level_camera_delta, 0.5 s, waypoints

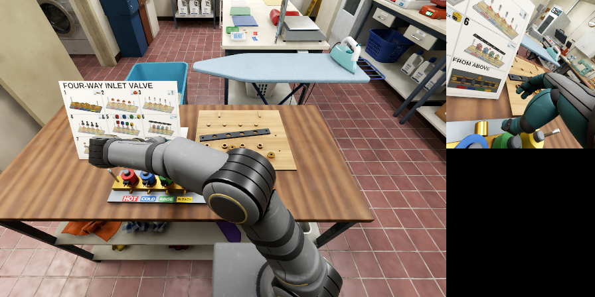R -203 486 390, -4 98 19, 62 -13 78, 51, tips 13 7 104, 21 71 105, 6 71 105. Base. Camera 1480, 0 76 65, 100 0 0

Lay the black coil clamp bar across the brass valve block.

R668546642487440493501t500500500i500499500m500500500 B500500500
